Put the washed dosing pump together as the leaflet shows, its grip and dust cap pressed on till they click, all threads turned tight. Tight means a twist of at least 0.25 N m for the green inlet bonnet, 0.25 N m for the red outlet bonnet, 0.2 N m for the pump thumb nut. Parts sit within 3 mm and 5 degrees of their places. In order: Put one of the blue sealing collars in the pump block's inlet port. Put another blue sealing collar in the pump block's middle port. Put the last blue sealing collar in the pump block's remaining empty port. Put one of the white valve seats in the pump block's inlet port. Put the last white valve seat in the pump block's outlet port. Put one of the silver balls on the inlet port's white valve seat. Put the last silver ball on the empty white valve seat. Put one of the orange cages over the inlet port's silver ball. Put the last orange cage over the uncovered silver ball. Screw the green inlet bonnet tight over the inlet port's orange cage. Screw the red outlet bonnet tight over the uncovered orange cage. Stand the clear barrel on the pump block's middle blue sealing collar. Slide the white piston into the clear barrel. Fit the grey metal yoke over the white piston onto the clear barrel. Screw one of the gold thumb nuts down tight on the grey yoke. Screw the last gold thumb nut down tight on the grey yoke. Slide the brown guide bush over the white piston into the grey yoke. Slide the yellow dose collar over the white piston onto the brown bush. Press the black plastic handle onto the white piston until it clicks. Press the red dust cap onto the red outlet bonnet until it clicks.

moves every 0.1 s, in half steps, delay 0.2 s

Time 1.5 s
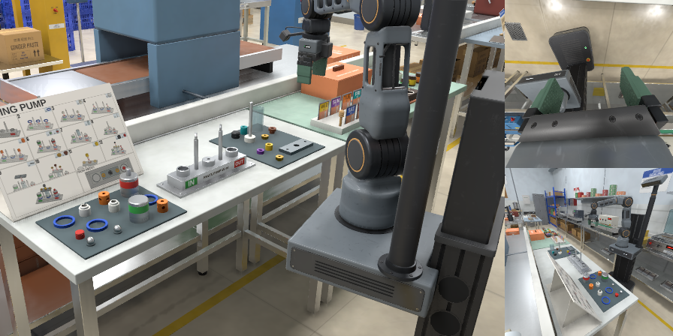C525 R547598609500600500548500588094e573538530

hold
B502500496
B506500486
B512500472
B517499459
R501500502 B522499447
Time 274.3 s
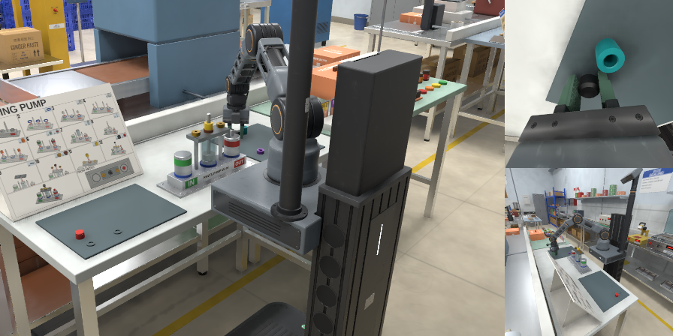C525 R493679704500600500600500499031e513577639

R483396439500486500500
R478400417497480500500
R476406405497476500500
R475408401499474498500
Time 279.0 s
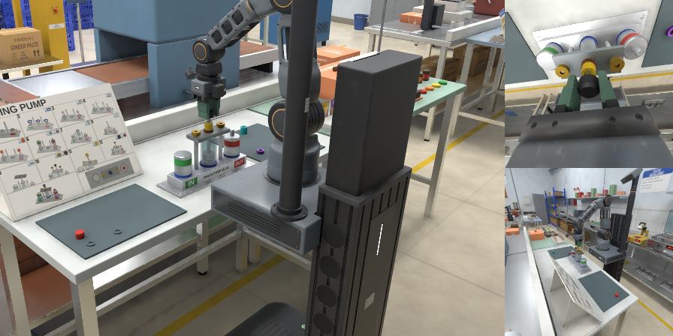C525 R474634625500600500564500577031e528538580

hold
hold
hold
hold
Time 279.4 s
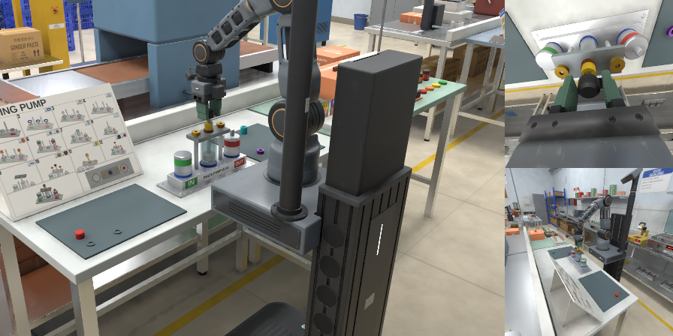C525 R474635625500600500564500577039e528538580

hold
R500482500
R500460500
R500432500
R497414500
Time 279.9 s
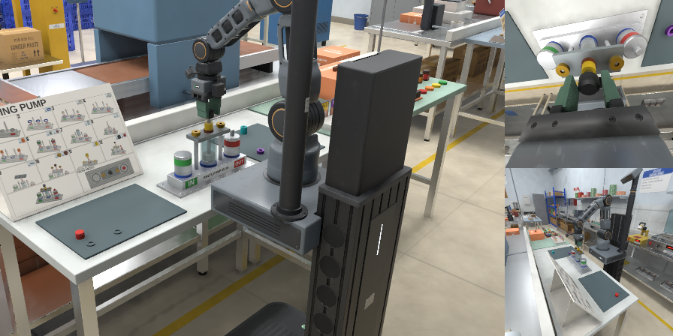C525 R474629625500600500564500577039e530537578

R492426491500496500500
R484450477500490500495
R465474454499478498500
R446492431499468498500
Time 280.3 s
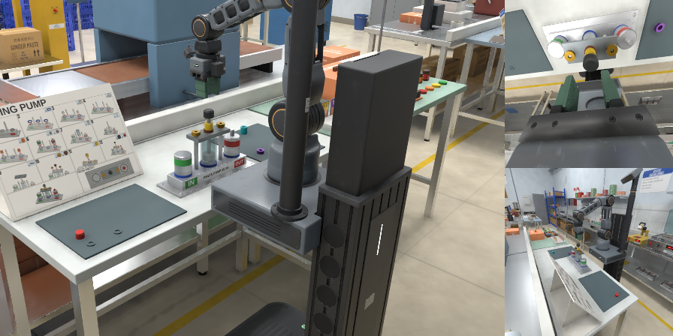C525 R472615623500600500561500579039e535537574

R432500414500460500500
R424500405498458501500
R423502400498458501500
R423504400498460501500
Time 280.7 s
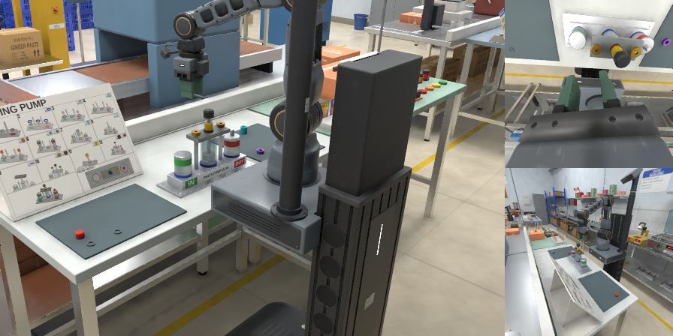C525 R459614605500600500538500593034e533537575

R424506402498462501500
R423512400498464501500
R424532402498468501500
R428552406498470501500
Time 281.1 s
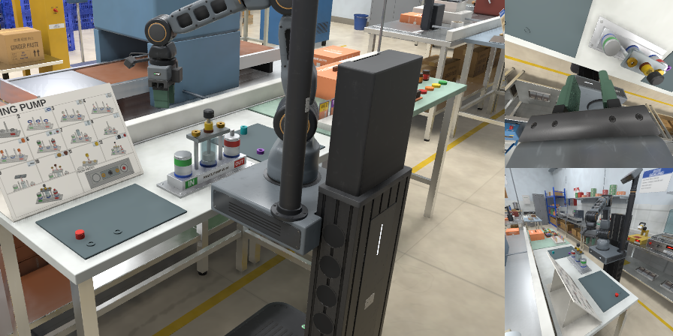C525 R440616581500600500507500600034e522538576

R429570411498474501500
R433582415498478501500
R434588417498480501500
R436588416498480501500
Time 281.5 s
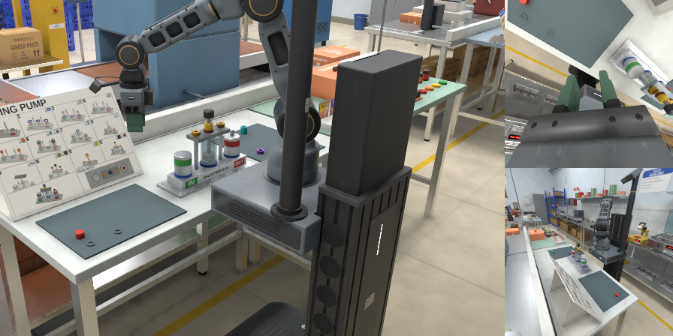C525 R427629564500600500490500600034e504544571

R436588416500482500500
R435588418500484500500
R435590418498484501500
R435592418498486501500
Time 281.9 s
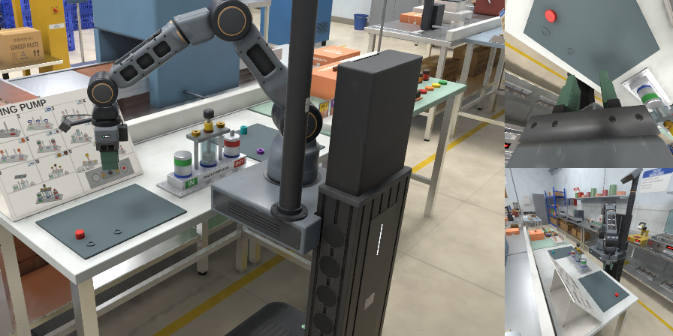C525 R414647546501600500477500597034e485556563

R443592428498488501500
R456588443498492501500
R474570465500496503500
R487544485500498503500
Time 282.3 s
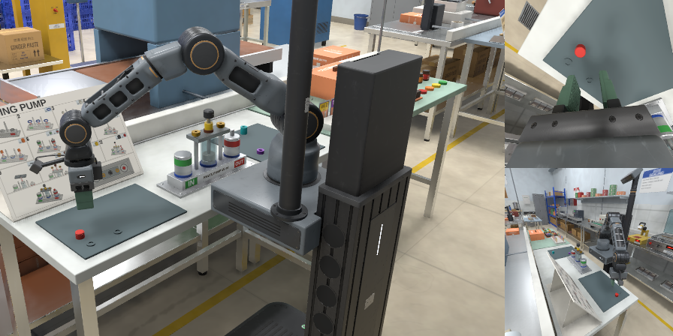C525 R401668530501600500468500595034e472574553

R495520497
hold
hold
hold
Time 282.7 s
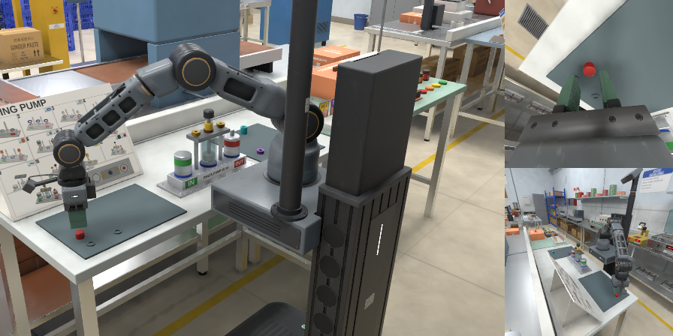C525 R400672529500600500467500595034e469579552

hold
R501510502
R501522502
R500534500
R500540500
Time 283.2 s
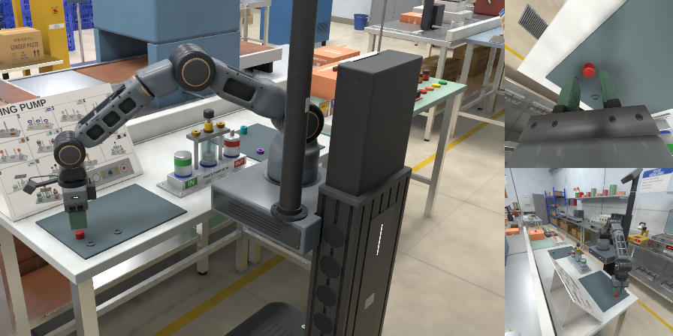C525 R400674529500600500467500595034e469580552

R500536500
R498524501
R500512500
R500504500
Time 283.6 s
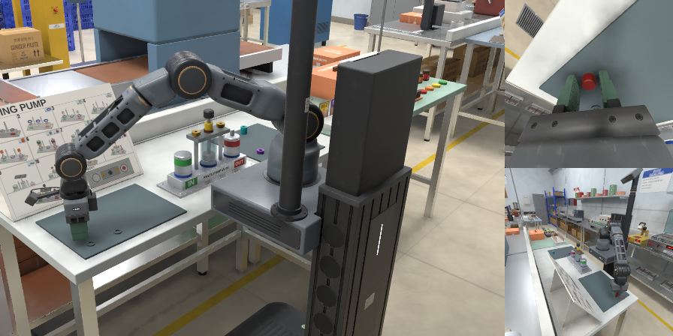C525 R400682529500600500467500595034e467584551

hold
R500500500500500500475
hold
hold
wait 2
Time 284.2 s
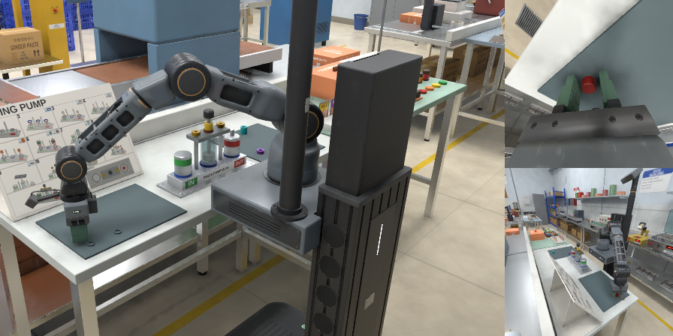C525 R400682529500600500467500595030e467584551

hold
hold
hold
R501482502
R504460505
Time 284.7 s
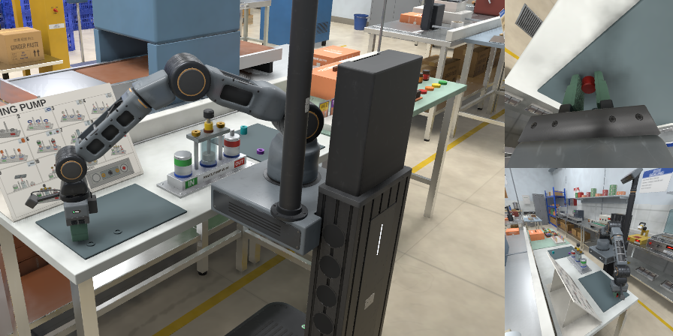C525 R400682529500600500467500595021e467584551

R512428518500496500500
R525408534500492500500
R540398552500488500500
R554400569500484500500
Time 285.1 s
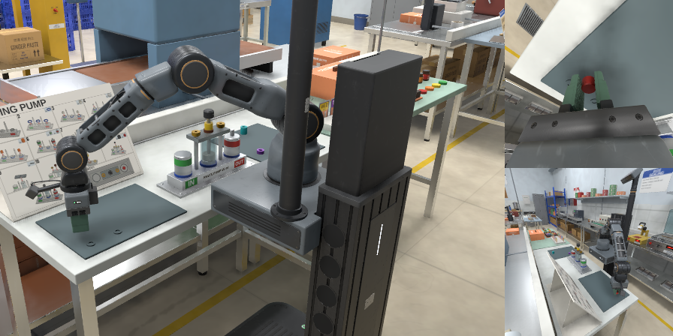C525 R402671531500600500466500594021e472573554

R562406578500482497500
R563408580500482497500
R563410580502484499500
R563412580502484499500
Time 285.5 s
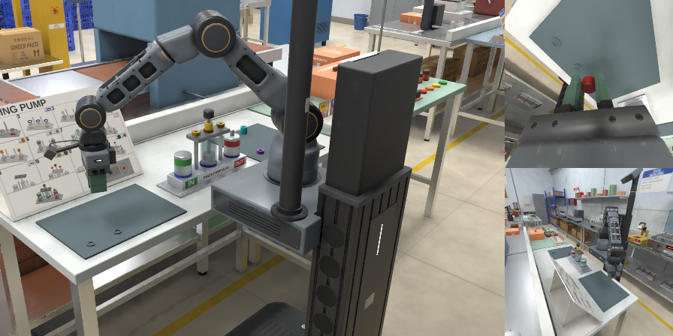C525 R414650546500600499455500589021e487554564

R565410582502486499500
R563412580502488499500
R565412582502488499500
R566418583500490497500
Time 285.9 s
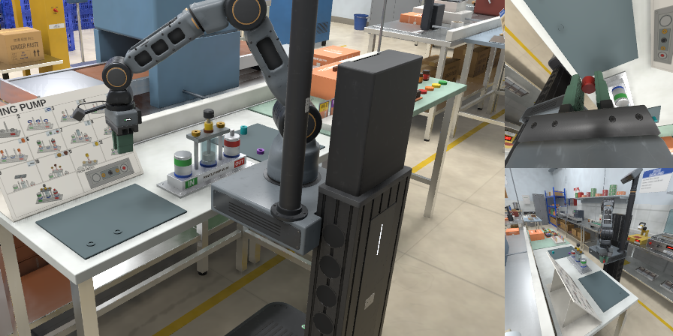C525 R427630563499600500445500584021e506543572

R571438589499492498500
R575460597500492500500
R577480600
R580494600
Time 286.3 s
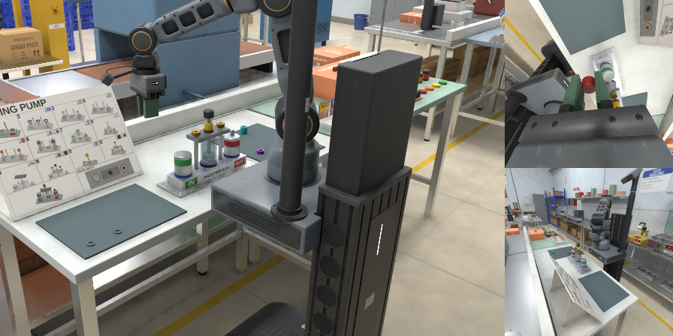C525 R444615584499600499439500579021e524538576

R579500598
R577500600502502499500
R577500600503504497500
R577502600503506497500
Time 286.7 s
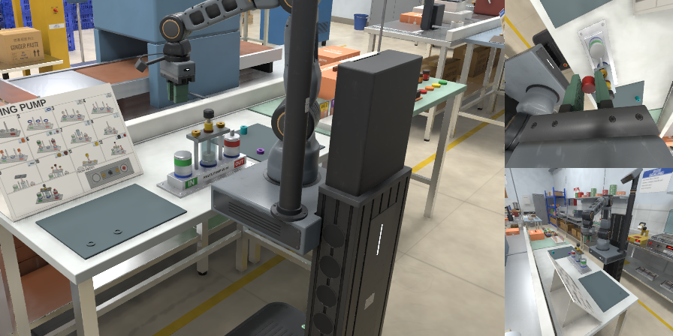C525 R459614603499600499438500579021e535537574

R580510600502506499500
R579522598502506499500
R575544597502506499500
R569566591502506499500
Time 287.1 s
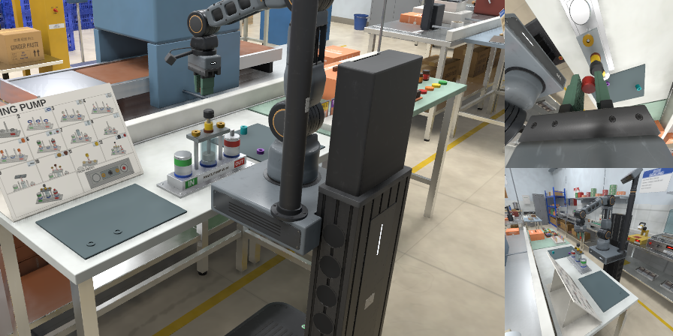C525 R475615624499600500442500581021e536537573

R560586575
R547598560502502499500
R526596535502502499500
R513590515
